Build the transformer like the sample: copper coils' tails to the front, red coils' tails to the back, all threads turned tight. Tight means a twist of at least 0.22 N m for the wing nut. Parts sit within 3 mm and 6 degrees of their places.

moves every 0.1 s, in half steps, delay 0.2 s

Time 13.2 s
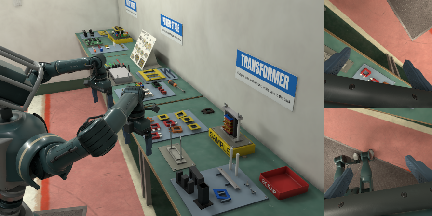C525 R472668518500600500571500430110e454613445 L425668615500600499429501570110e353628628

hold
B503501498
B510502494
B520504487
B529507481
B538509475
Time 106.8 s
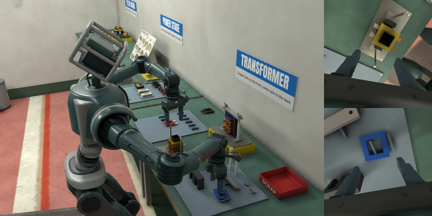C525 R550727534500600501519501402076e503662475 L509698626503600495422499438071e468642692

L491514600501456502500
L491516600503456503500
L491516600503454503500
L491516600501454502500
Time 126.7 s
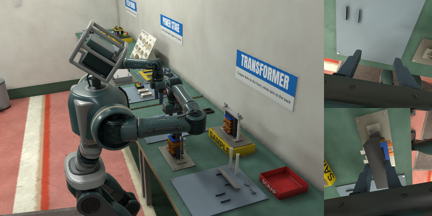C525 R510698615499600501406500465028e528655542 L489698687500600499535500406067e421649717

R502514499
R500514500
R500522500
R500532500
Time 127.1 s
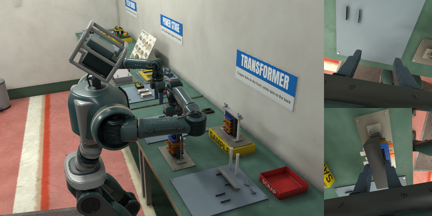C525 R510701615499600501407499464028e528657542 L489698687500600499535500406067e421649717

R500536500
R500534500
R500524500
R500518500500500500510
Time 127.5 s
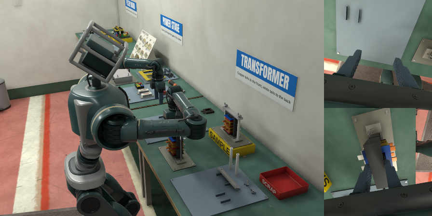C525 R510709615499600501407499464028e528660541 L489698687500600499535500406067e421649717

R500510500500500500509
hold
hold
hold
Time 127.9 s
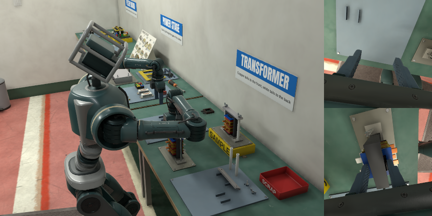C525 R510712615499600501407499464038e528663541 L489698687500600499535500406067e421649717

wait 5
R500478500
R504458499
R529454485
R560460471500500500497
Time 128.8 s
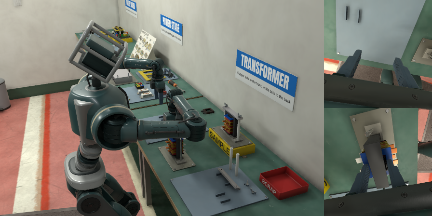C525 R510711615499600501407499464037e528662541 L489698687500600499535500406067e421649717

R581474461
R594490454
R597496451
R598498453499502498497
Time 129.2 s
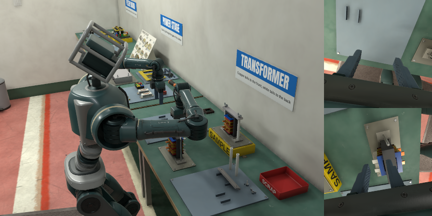C525 R522702609499600501407500464034e529657534 L489698687500600499535500406067e421649717

R599500452
R599500452
R599502452
R598504453500500500497
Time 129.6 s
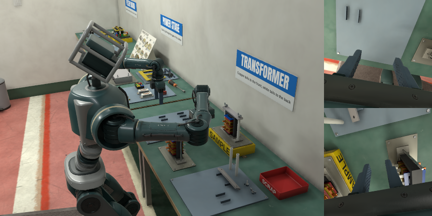C525 R543702598499600501406500465031e528657524 L489698687500600499535500406067e421649717

R592508455
R584512457
R562520470
R537522484
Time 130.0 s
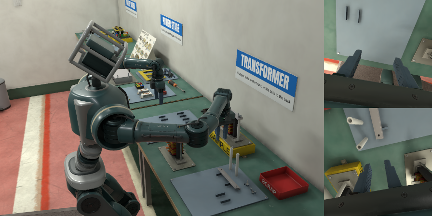C525 R565703587499600501406499465028e528657522 L489698687500600499535500406067e421649717

R515514494
hold
hold
R500500500
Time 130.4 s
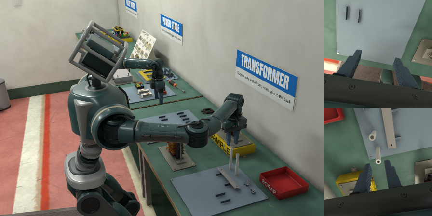C525 R574707582499600501406499465028e528658523 L489698687500600499535500406067e421649717

R500502500
R498514501
R498528501
R498534501
